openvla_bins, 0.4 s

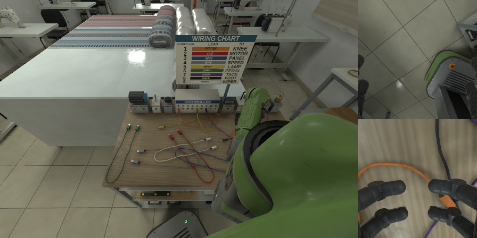R 364 55 839, 1 65 76, -19 75 -63, 24, tips 18 -20 131, 18 20 131, -18 20 131, -18 -20 131. L -566 515 462, 0 65 76, 61 -60 51, 126, tips 18 74 147, 18 -74 147, -18 -74 147, -18 74 147. Base. Head -30 50. Camera 712, 0 -65 -76

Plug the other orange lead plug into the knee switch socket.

122 125 127 126 137 122 47 128 128 128 128 128 128 128 128 128 128 128 128 128 128 128 128 128 128 255 128 128 128 128 128 128 128 128 128 128 128 128 128 128 128 128 128
